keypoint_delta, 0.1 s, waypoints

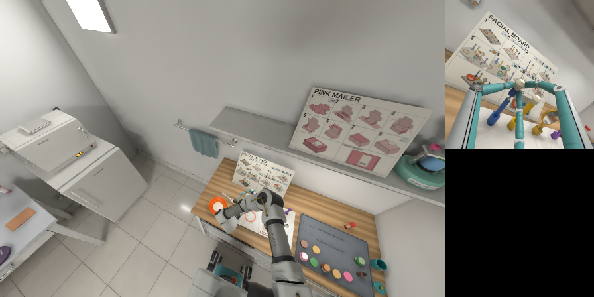R 216 1011 482, 62 9 78, 78 -10 -62, 18, tips 0 -19 199, 15 8 199, -10 5 198. Base. Camera 1165, 0 75 67, 100 0 0

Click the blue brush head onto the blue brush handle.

R500502500511500491489503508t500513496i492490496m504492498 B500500500
